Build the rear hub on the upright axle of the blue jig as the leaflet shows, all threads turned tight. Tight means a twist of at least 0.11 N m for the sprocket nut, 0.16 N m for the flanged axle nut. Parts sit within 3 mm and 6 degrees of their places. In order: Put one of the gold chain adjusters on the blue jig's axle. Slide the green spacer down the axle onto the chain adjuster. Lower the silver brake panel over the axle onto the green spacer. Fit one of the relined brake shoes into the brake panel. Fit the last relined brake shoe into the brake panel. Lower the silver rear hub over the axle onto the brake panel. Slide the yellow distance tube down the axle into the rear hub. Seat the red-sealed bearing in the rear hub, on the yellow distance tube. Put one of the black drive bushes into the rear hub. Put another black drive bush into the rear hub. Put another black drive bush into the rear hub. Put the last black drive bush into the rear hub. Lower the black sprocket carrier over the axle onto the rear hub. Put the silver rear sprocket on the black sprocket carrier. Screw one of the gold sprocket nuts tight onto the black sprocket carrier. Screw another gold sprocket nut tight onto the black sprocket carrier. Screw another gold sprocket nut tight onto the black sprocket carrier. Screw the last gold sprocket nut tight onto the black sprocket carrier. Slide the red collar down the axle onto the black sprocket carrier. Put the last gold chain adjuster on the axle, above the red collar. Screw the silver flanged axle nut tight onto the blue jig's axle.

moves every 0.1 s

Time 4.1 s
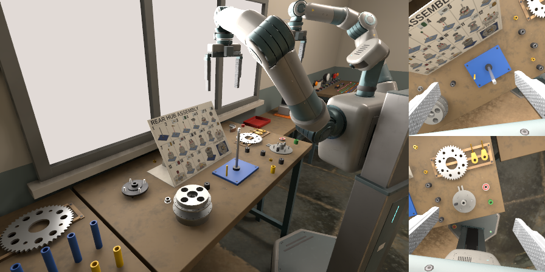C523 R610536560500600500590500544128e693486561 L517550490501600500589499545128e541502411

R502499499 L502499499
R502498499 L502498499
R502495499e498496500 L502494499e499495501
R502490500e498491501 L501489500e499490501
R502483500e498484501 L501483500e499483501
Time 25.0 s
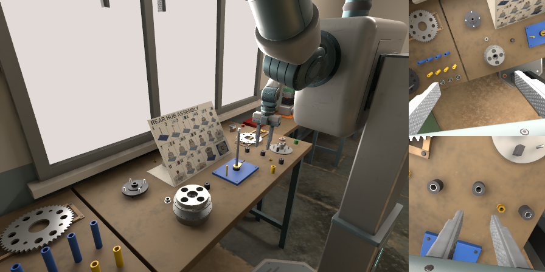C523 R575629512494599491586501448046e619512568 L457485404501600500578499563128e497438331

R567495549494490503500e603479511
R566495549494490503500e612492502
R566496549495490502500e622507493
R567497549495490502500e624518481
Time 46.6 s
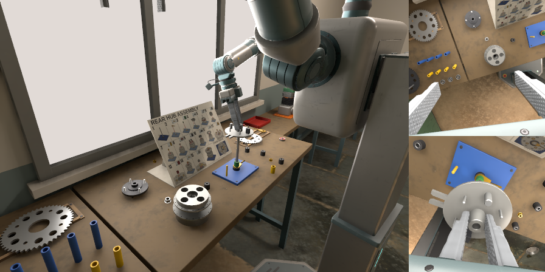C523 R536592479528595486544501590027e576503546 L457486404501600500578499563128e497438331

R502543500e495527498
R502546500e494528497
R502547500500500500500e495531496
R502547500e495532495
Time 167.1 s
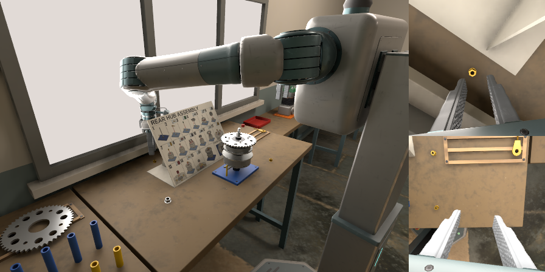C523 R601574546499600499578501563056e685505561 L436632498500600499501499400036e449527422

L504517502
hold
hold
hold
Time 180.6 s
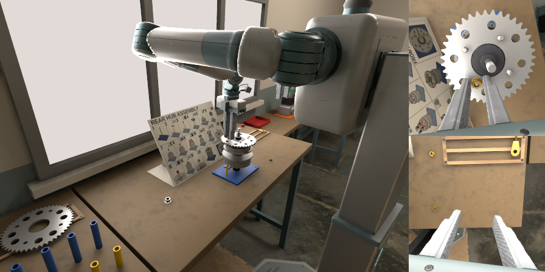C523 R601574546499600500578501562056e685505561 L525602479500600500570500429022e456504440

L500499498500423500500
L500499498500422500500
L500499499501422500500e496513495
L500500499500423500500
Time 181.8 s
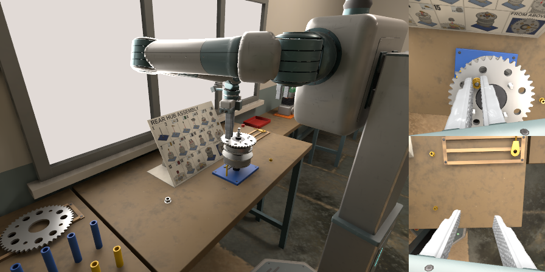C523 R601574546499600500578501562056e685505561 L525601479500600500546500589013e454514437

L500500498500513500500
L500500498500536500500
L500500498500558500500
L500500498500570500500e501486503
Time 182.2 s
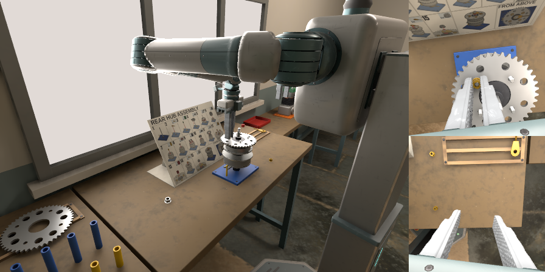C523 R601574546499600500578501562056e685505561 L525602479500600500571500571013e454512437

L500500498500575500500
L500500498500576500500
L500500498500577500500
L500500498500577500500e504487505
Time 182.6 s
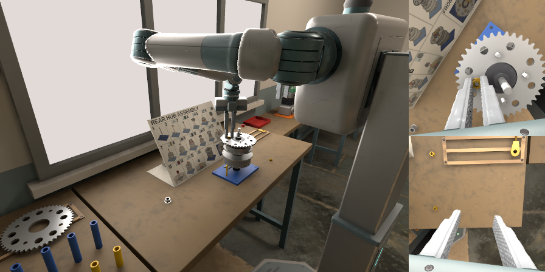C523 R601574546499600500578501562056e685505561 L525602479500600500600500494013e455508439

L500500498500577500500
L500500498500576501500
L500500498500576501500
L500500498500576501500e504485506
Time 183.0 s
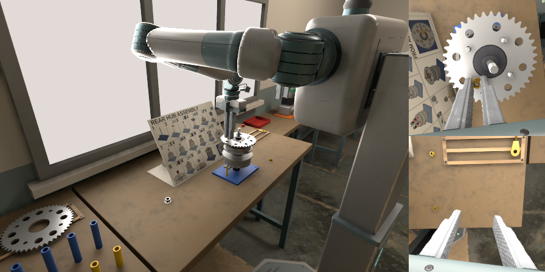C523 R601574546499600500578501562056e685505561 L525602479500600500560500420013e456504440

L500500499500577500500
L500500499500577500500
L500500499500577501500
L500500499500577501500
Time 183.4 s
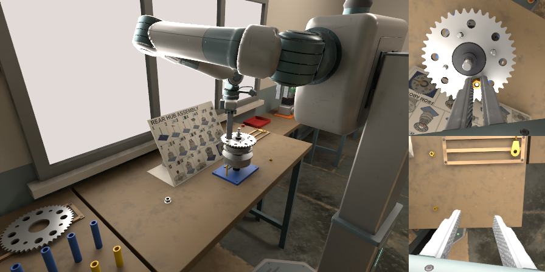C523 R601574546499600500578501562056e685505561 L525602479500600500478500402013e458499442

L500500499500577501500e504486505
L500500499500577500500
L500500499500577500500
L500500499500576500500e507486506
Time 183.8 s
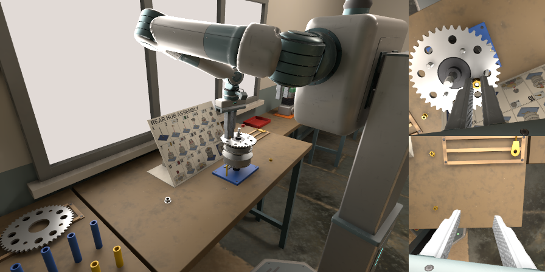C523 R601574546499600500578501562056e685505561 L525602479500600500411500454013e459495443

L500500499500576500500
L500500499500576500500
L500500499500577500500
L500500499501577500500e507487505
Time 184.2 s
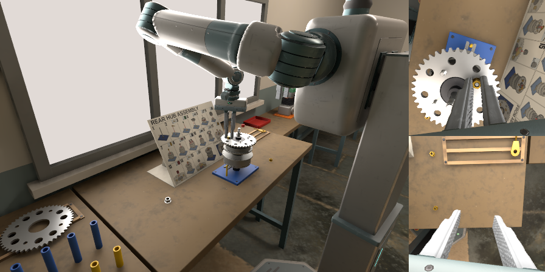C523 R601574546499600500578501562056e685505561 L525602479500600500407500537013e461490445

L500500499501564500500
L500500498501541500500
hold
L500500499500506500500
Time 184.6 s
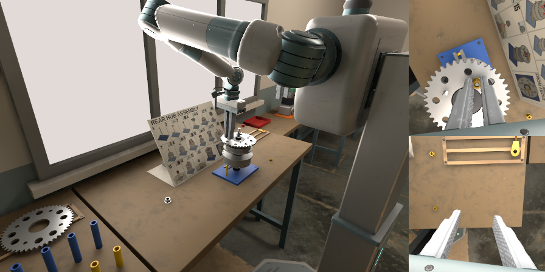C523 R601574546499600500578501562056e685505561 L525602479500600500442500581013e463487446

hold
hold
hold
L500500498500500500510
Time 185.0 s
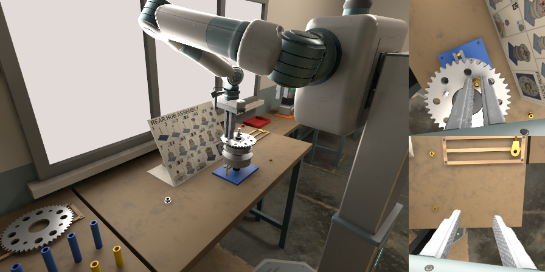C523 R601574546499600500578501562056e685505561 L525602479500600500443500582016e463487446

L500500498500500500509
L500500498500496500500
L500499498501476500500
L500499499501452500500e492515494
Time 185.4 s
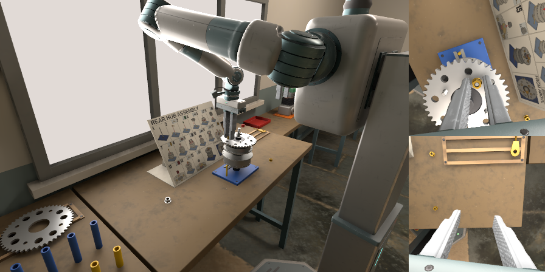C523 R601574546499600500578501562056e685505561 L525602479500600500433500574022e463487446

L500499499500434500500e487528490
L500500499500426500500
L500500498500424500500
L499500498500423500500
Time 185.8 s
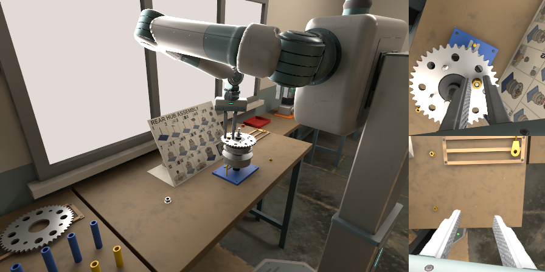C523 R601574546499600500578501562056e685505561 L525602479500600500400500501022e459495443

L500499498501423500500
L500499499501422500500
L500499499500422500500e496513496
L500500498500423500500
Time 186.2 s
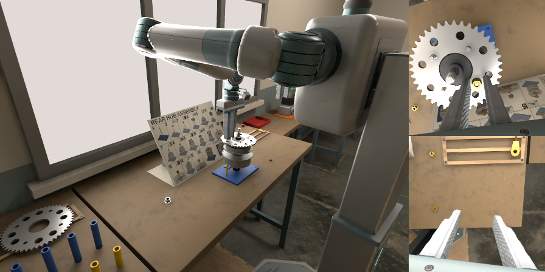C523 R601573546499600500578501562056e685505561 L525602479500600500435500424022e457501441

L500500498500423500500
L500500498500423500500
L500500498500423500500e496515495
L500499499500423500500
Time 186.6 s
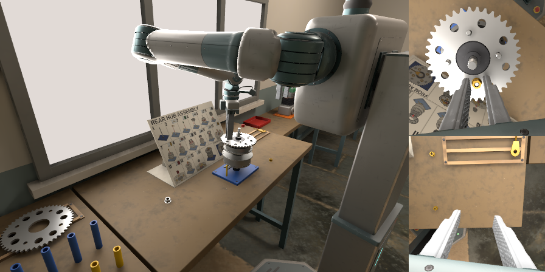C523 R601574546499600500578501562056e685505561 L525602478500600499516499401022e456505440

L500499498500423500500
L500499499501422500500e497514495
L500500498500422500500
L500500499500423500500
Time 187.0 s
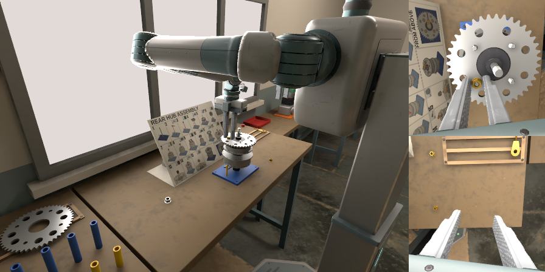C523 R601574546499600500578501562056e685506561 L525602479500600500586500449022e455510438

L500499499500423500500e498514496
L500499499501423500500
L500499498501423500500e498514495
L500501498501423499500
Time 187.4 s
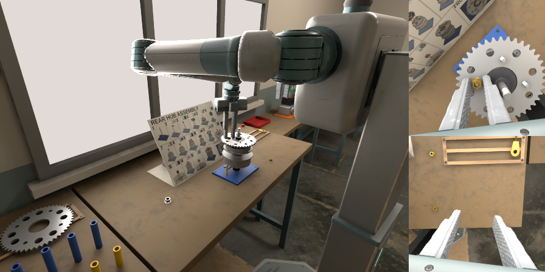C523 R601574546499600500578501562056e685504561 L525602479500600500594500533022e454515437

L500500498500423499500e498512495
L500499499500427499500
L500499499500447500500
L500499499500470500478
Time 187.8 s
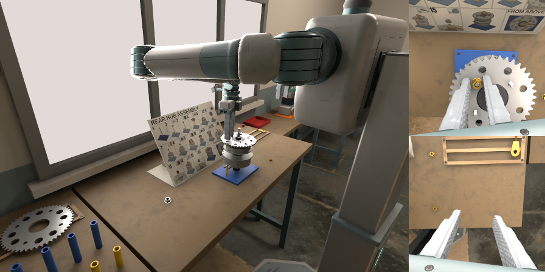C523 R601574546499600500578501562056e685505561 L525602479500600500547500588022e454519436

hold
hold
hold
L500499498500504500500
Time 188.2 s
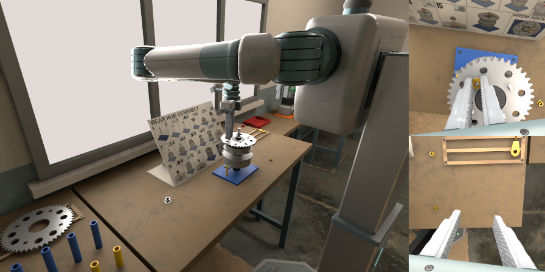C523 R601574546499600500578501562056e685505561 L525602479500600500542500591013e454519436

L500500498500524500500
L500500498500548500500
L500500498500566500500e500486503
L500500498500574500500
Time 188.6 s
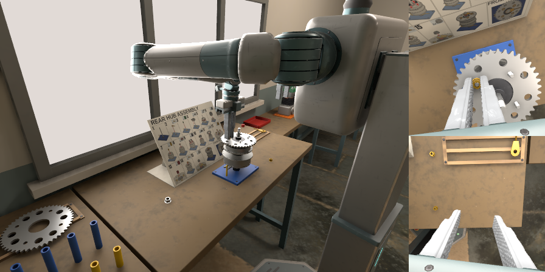C523 R601574546499600500578501562056e685505561 L525602479500600500581500558013e454517436

L500500498500576500500
L500500498500577501500
L500500498500577501500e502487506
L500500498500577501500
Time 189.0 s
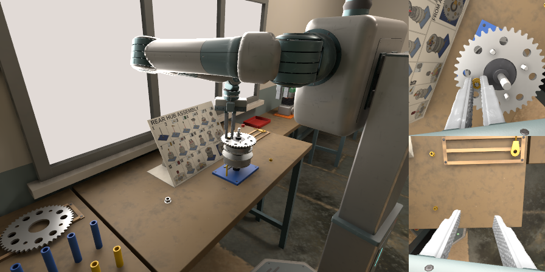C523 R601573546499600500578501562056e685505561 L525602479500600500597500476013e454513437

L500500498500577500500
L500500498500577500500e503484505
L500500498500577500500
L500500498500577501500
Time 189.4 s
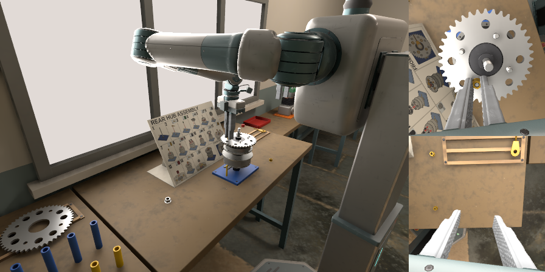C523 R601574546499600500578501562056e685505561 L525602479500600500544499410013e455508439

L500500498500577501500
L499500498500576500500
L499500499500576500500e502486503
L499500499500577500500
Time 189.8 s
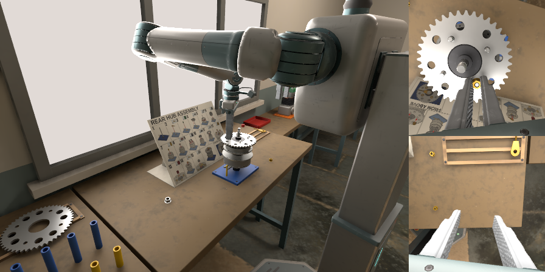C523 R601574546499600500578501562056e685505561 L525602479500600500460500408013e456504440

L500500499500577501500
L500500499501577500500
L500500499501577500500e504485504
L500500499500577500500
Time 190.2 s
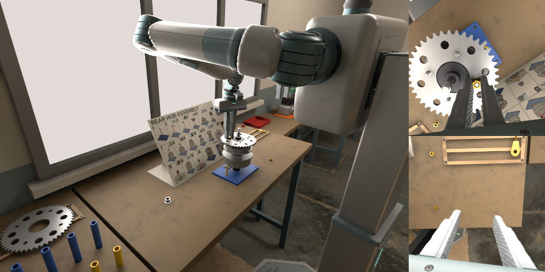C523 R601574546499600500578501562056e685505561 L525602479500600500404500471013e458499442

L500500499500577500500
L500500499500577500500
L500500499500577500500
L500500499500573500500
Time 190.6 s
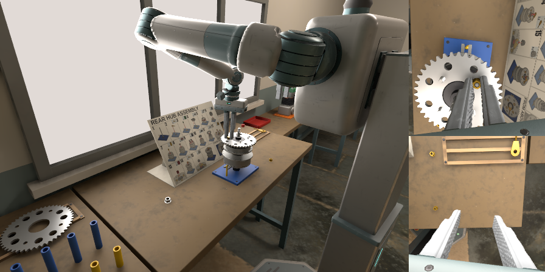C523 R601574546499600500578501562056e685505561 L525602479500600500416500554013e459494444

L500500499500553500500e503490503
hold
L500500498500511500500
hold
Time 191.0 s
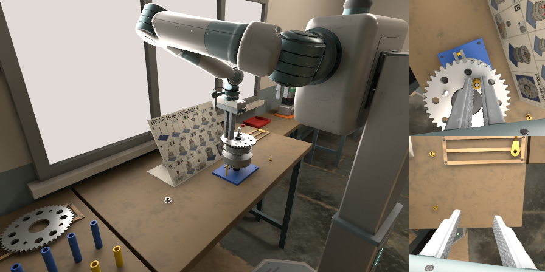C523 R601574546499600500578501562056e685505561 L525602479500600500440500580013e460492444

hold
hold
L500500499500500500510
L500500499500500500509
hold
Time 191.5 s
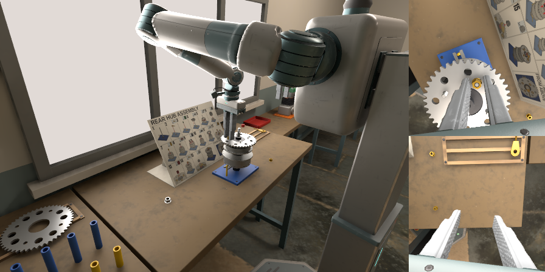C523 R601574546499600500578501562056e685505561 L525602479500600500441500581023e461492444

hold
L500499498500488500500
L500499498500467500500
L500499498501448500500
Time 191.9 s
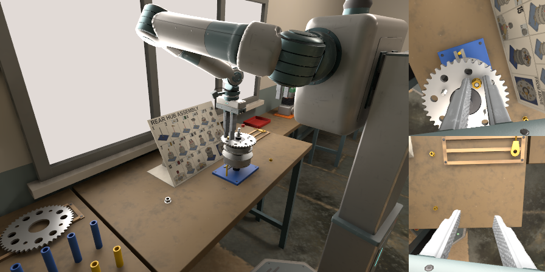C523 R601574546499600500578501562056e685505561 L525602479500600500432500573022e460492444

L500499498501436500500
L500499498500432500500e494511495
L500499499500431500500
L500500499500431500500
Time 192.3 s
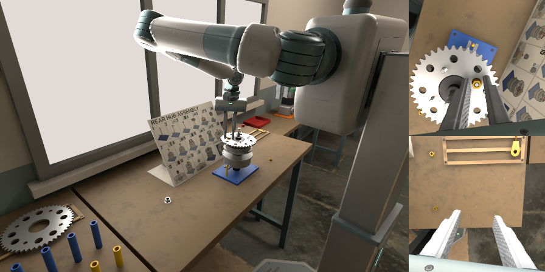C523 R601573546499600500578501562056e685505561 L525602479500600500400500508022e459496443

L500500499500431500500
L500499499501430500500e495511495
L500499498501430500500
L500499498501430500500
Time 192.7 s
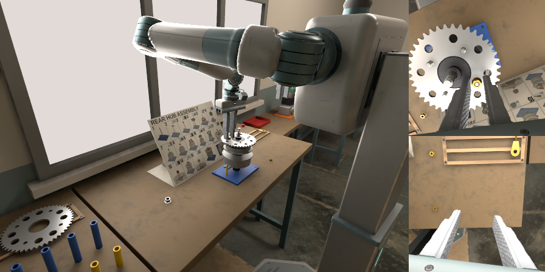C523 R601574546499600500578501562056e685505561 L525602479500600500424500435022e457500442

L500499498500431500500
L500500498500431499500e498513496
L500500498500431500500
L500499499500430500500
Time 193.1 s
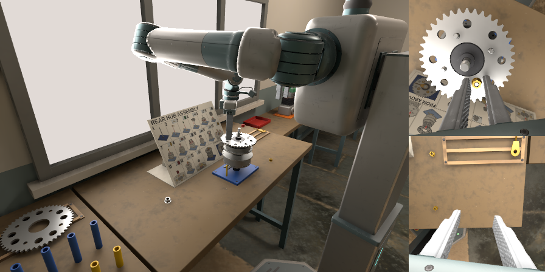C523 R601574546499600500578501562056e685505561 L525602479500600500492500400022e456504440

L500499499500430500500
L500499498500442500500
L500499498500463500500
L500499498500483500478
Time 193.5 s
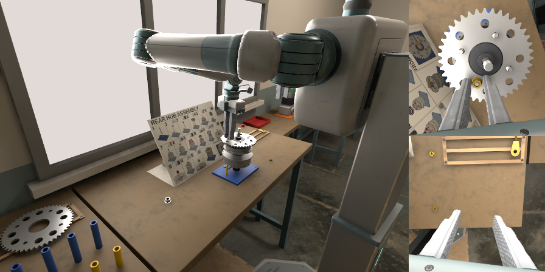C523 R601574546499600500578501562056e685505561 L525602479500600499556500417022e455508439

hold
L500500499
hold
L500500499501513500500
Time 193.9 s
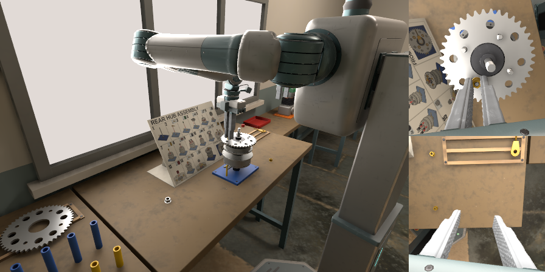C523 R601574546499600500578501562056e685505561 L525602479500600499559500420013e455509439

L500500499501536500500e501490502
L500500499500558500500
L500500499500571500500
L500500499500575500500
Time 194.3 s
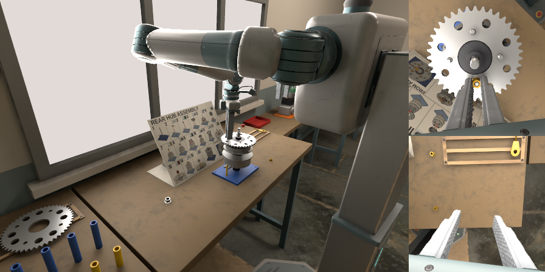C523 R601574546499600500578501562056e685505561 L525602479500600500502500400013e456505440

L500500498500576500500
L500500498500576500500
L500500498500576500500
L500500498500576500500e504485504
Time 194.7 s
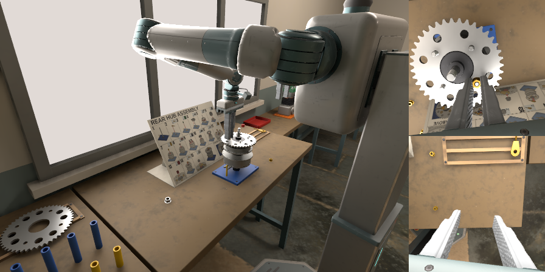C523 R601574546499600500578501562056e685505561 L525602479500600500425500433013e457501441

L500500498500576501500
L500500498500577501500
L500500498500577501500
L500500497500570500500
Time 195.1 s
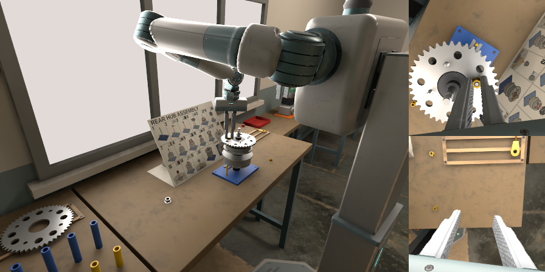C523 R601574546499600500578501562056e685505561 L525602479500600500401500513013e458497443

L500500496500559500500
L500500495500548500500e504490503
L500500494500542500500
L500500494500533501500
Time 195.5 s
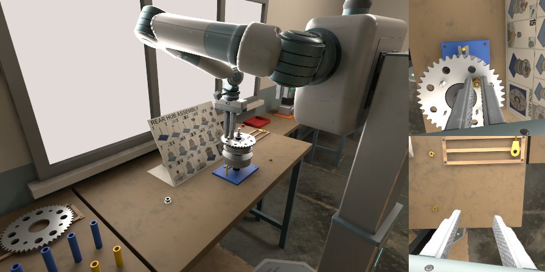C523 R601574546499600500578501562056e685505561 L525602479500600501423500563013e460493443

L500500494500521501500
hold
L500500494499504500500
hold
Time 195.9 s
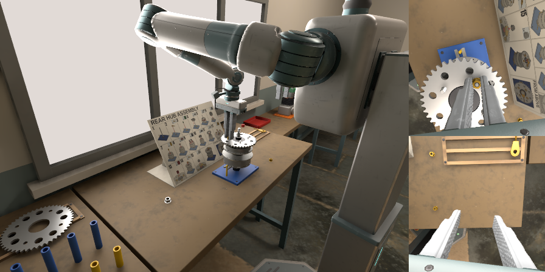C523 R601574546499600500578501562056e685505561 L525602478500600501431499572014e460492444

hold
L500499497499501500510
L500499499499501500513
L500498502
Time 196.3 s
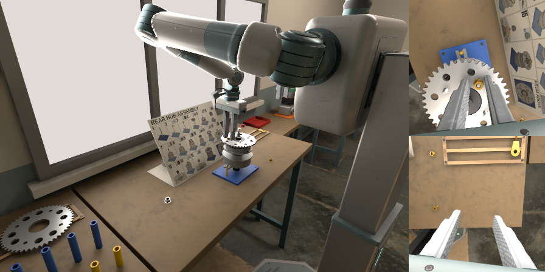C523 R601573546499600500578501563056e685505561 L525602478500600501432499573027e460492444

R499501498500500500478 L499497502499499500500
R496508494500498500500 L496491498499492500500
R491517487500496500500 L491483494500483500500
R484531477500492499500 L479477485500467500500
